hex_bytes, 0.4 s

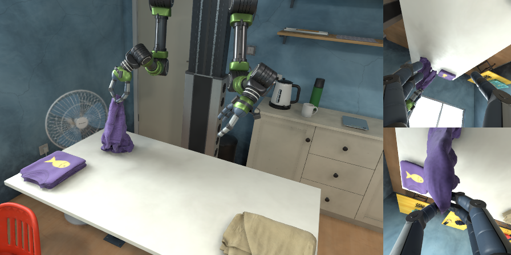R -311 453 1224, -13 95 -28, 99 14 0, 0, tips 0 -7 146, 12 6 147, -12 3 147. L 148 431 960, -52 82 24, -14 20 -97, 92, tips 0 55 146, 12 -54 146, -12 -54 146. Base. Camera 798, 3 42 91, 100 -7 0

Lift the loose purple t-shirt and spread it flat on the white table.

76A83473F8167A47D5FEE800800800800800800800800800800800800800800800452800800800800800800800800800800800800
